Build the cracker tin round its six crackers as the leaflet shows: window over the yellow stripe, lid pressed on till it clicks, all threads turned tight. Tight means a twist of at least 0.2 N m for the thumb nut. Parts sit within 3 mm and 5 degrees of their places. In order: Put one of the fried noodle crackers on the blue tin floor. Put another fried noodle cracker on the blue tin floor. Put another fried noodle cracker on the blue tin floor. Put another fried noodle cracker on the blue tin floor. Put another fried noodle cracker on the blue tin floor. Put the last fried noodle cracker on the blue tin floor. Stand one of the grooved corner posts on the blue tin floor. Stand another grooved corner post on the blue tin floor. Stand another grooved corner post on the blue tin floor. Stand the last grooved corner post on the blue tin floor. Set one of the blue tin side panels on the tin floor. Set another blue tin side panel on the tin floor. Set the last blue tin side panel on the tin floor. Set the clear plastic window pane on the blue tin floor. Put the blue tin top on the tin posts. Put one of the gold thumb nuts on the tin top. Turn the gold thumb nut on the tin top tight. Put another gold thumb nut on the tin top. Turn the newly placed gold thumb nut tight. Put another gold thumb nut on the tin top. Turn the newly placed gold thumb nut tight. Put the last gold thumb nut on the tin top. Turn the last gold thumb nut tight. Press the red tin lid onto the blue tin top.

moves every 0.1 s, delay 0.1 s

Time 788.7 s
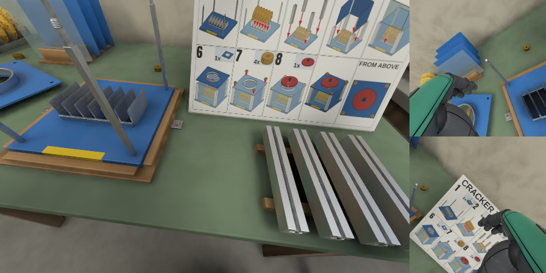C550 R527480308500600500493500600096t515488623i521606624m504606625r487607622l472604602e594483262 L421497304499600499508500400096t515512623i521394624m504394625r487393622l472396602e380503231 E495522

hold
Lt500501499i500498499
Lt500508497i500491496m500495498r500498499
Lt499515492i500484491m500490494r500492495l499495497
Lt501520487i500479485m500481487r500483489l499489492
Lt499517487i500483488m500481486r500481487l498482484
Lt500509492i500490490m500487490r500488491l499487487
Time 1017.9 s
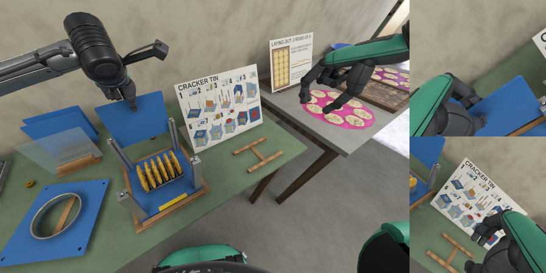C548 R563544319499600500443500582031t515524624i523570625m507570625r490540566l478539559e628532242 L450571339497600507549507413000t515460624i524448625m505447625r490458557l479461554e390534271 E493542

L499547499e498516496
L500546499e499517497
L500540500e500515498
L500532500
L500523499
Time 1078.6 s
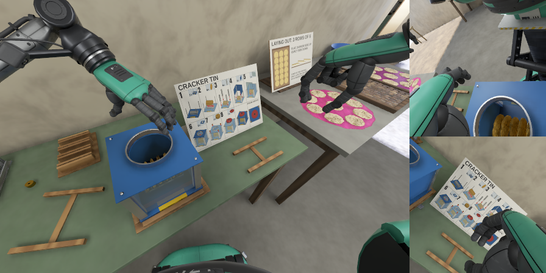C548 R563544319499600500443500582031t515524624i523570625m507570625r490540566l478539559e628532243 L462561317501600495408503539096t516527615i522380616m505378615r487400615l471390598e391539271 E493542

Lt500485508m501516510r503560451l508572467
Lt501492504i501508504r502526459l505540455
Lt501497502l501509470
Li500501501l500500490
R500501500 L500500500r500500498l501501497
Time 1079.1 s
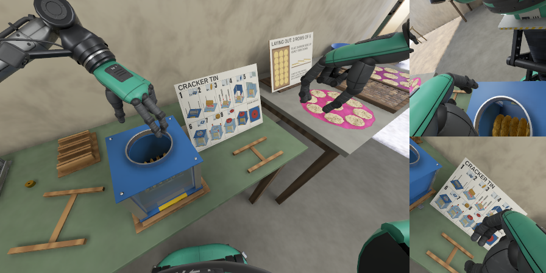C548 R563544319499600500443500582031t515524624i523570625m507570625r490540566l478539559e628532243 L462561317501600495408503539096t516512623i524394624m506394625r490460567l478461562e391539271 E493542

R500506500e500500498 L500506500r500500499l501500498e504518503
R500515500e500504496 L500515501e508540507
R500524501499500499500e500510495 L500525501499500500500e511555509
R500528502e499512494 L499528502e511555509
R499527501e499511492 L499527501e510550508
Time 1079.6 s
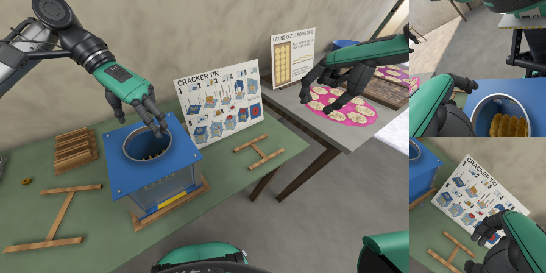C549 R564545318500600499443500582031t515524624i523570625m507570625r490540566l478539559e628529238 L463562315501600495408503539096t515512623i524394624m506394625r490460566l479461560e395552272 E493542

R500523499e498510491 L500523499e509545508
R500514497e498509493 L501515498e509538510
Re498502493 L501505498e508526509
R500500499 L500499499501500500500e505512505
hold
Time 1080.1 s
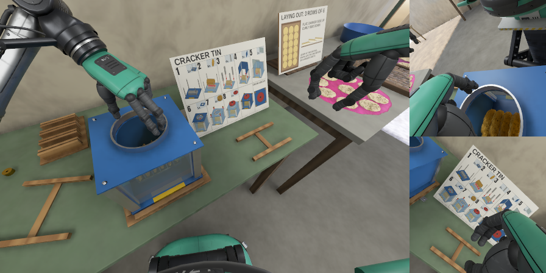C552 R564541312500600499443500582031t515524624i523570625m507570625r490540566l478539559e628520230 L463558310501600495408503539096t515512623i524394624m506394625r490460566l479461560e399556271 E493542

hold
hold
hold
hold
hold
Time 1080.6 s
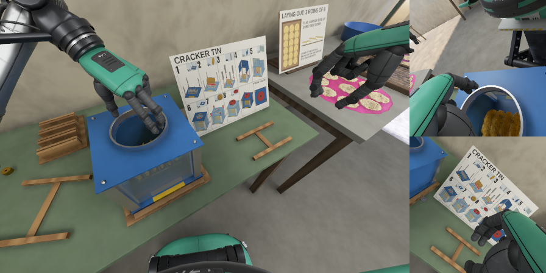C552 R564541312500600499443500582031t515524624i523570625m507570625r490540566l478539559e628520230 L463558310501600496408503539096t515512623i524394624m506394625r490460566l479461560e399556271 E493542

hold
hold
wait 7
Le496494499
Le488483496
Le482473494
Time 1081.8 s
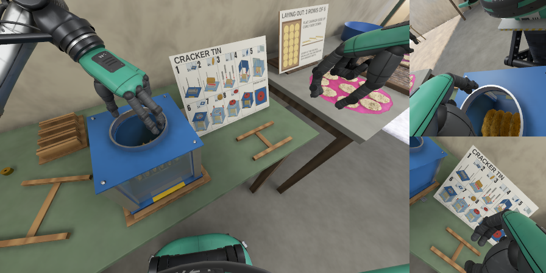C552 R564542313500600499443500582031t515524624i523570625m507570625r490540566l478539559e628520230 L463558310501600496408503539096t515512623i524394624m506394625r490460566l479461560e397554270 E493542

L500499500500500500500e481469493
Le483468493
Le486469493
Le488471493
Le491472494
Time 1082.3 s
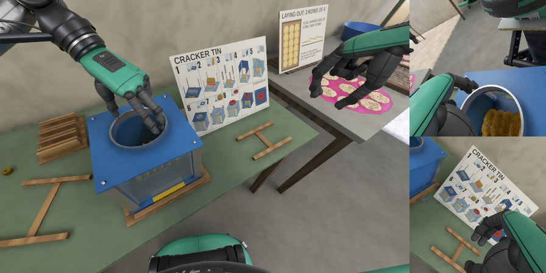C552 R564542313500600499443500582031t515524624i523570625m507570625r490540566l478539559e628520230 L463558310501600495408502539096t515512623i524394624m506394625r490460566l479461560e389538267 E493542

Le492472493
L501499500e495472495
Le496476495
hold
hold
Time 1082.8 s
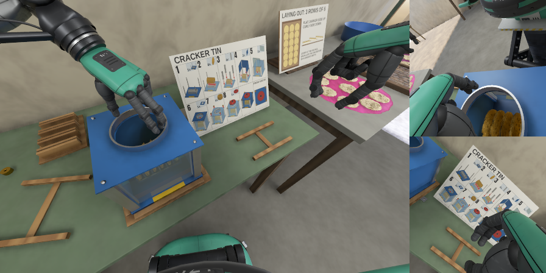C552 R564541312500600499443500582031t515524624i523570625m507570625r490540566l478539559e628520230 L463558310501600495408502539096t515512623i524394624m506394625r490460566l479461560e387526265 E493542

hold
hold
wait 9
L498487503500499500500t500490502i500504501m500504500
L496477509500497500500t500484502i500510501m500510500
L490479525501491500500t499484501i500512501m500512500
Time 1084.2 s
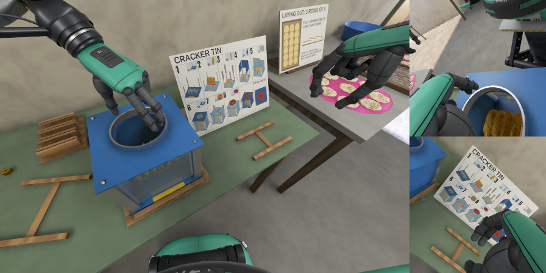C552 R564541312500600499443500582031t515524624i523570625m507570625r490540566l478539559e628520230 L463554311501600495407503538090t516504624i524400626m506398625r490460566l479461560e387525266 E493542

L483492540501486500500t499488500i500512500m500512500e506494507
L478506552501482501500t500489500i500511500m500512500e507498508
L476515555501481501500t500487500i500511500m501512500e509500511
L476520556501481501500t500491500i500511500m501512500e511503513
L476521556501481501500i500511500m500512500e514504516
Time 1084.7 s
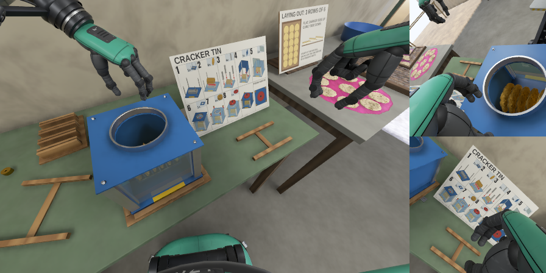C552 R564541312500600499443500582031t515524624i523570625m507570625r490540566l478539559e628520230 L452557339501600496400501507049t515484625i524420626m507420626r490460566l479461560e392524270 E493542

L477521556502481501500t500498500i500506500m500507500e516504516
L477524555502481502500t500498500i500506500m500505500
L479532550502482502500t500497500m500503500
L482543542502485501500t500496500
L487553529502490501500t501494499i500504499m500504499
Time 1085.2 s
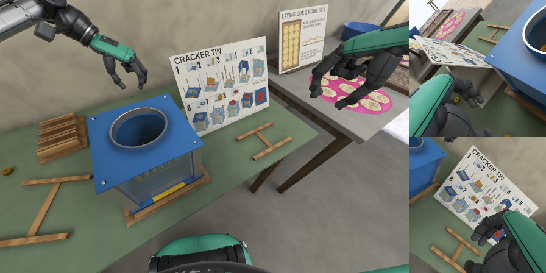C552 R564542313500600499443500582031t515524624i523570625m507570625r490540566l478539559e628520230 L442574363500600498402500478038t515480625i524428626m506427625r490460566l479461560e401529280 E493542

L492559517501494501500t500499500i500500499m500501500e510522506
L497561507t500499500i500499500e507523503
L500557502t500501500e506523501
L500545500e504519500
L500531500e504513500
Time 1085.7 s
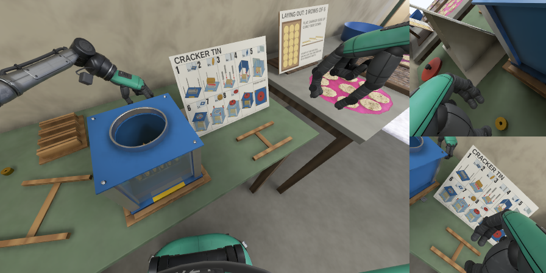C552 R564541313500600499443500582031t515524624i523570625m507570625r490540566l478539559e628520230 L440598366500600498403499475036t515478624i524427625m506428625r490460566l479461560e406540282 E493542

L500515500
L500505500
hold
hold
hold
L500507499
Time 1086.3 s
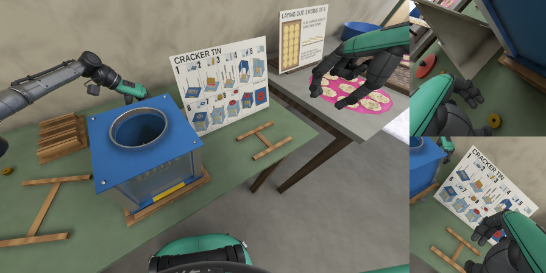C552 R564542313500600499443500582031t515524624i523570625m507570625r490540566l478539559e628520230 L441603366500600499403499475036t515479624i524427625m506428625r490460566l479461560e407541282 E493542

L500514499
L500520499
L500520500
L500519500
L500515500
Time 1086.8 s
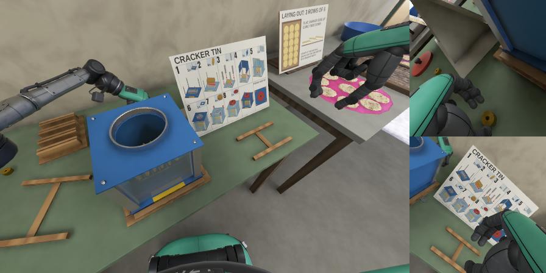C552 R564542313500600499443500582031t515524624i523570625m507570625r490540566l478539559e628520230 L441611365500600499403499475036t515479624i524427625m506428625r490460566l479461560e409546282 E493542

L500509499
hold
L500500500
hold
hold
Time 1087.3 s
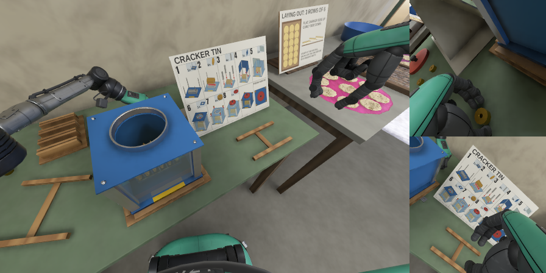C552 R564542313500600499443500582031t515524624i523570625m507570625r490540566l478539559e628520230 L441614365500600499403499475036t515479624i524427625m506428625r490460566l479461560e410547283 E493542

Lt500495500i500506500m500505500
Lt500490500i500511500
Li500505500m500505500
Lt500497500i500506500m500505500
Lt500501500i500502500m500503500
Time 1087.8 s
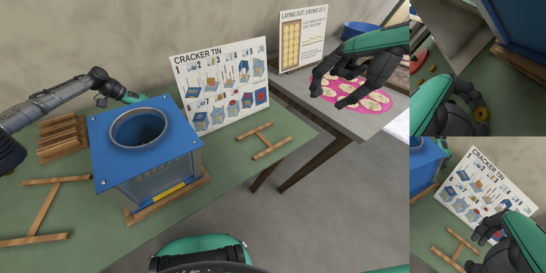C552 R564542313500600499443500582031t515524624i523570625m507570625r490540566l478539559e628520230 L441614365500600499403499475022t515472624i524435626m506435626r490460566l479461560e410547283 E493542

Lt500497499i500505499m500502499r500500499
Lt501491498i499505499m500502499r500500497l500500497
Lm500502499
Lt501490498i499505499m500504499r500500497l501500497
Li499506498r500500497l501499498
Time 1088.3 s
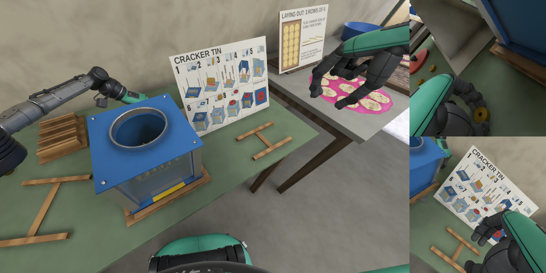C552 R564542313500600499443500582031t515524624i523570625m507570625r490540566l478539559e628520230 L441614365500600499403499475020t515471624i524436626m506435625r490460563l479461557e410547283 E493542

Ll501499498
Lr500500497l500500498
L500497500l500500498
L500494500r500499497l500500498
L500484500
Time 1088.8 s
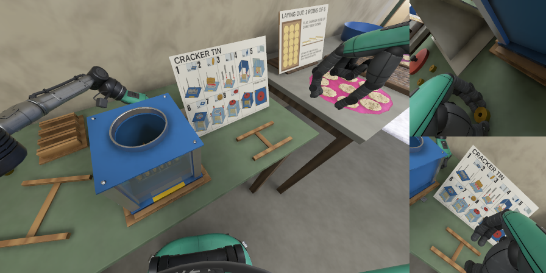C552 R564542313500600499443500582031t515524624i523570625m507570625r490540566l478539559e628520230 L441613365500600499403499475019t515471624i524437626m507436625r490460559l479460553e409546282 E493542

L500472500r500499498l500499498
L500456500e488479497
L500443500e488473497
L500433499500499500500r500499499l500499499e489470497
L500429499e493470498
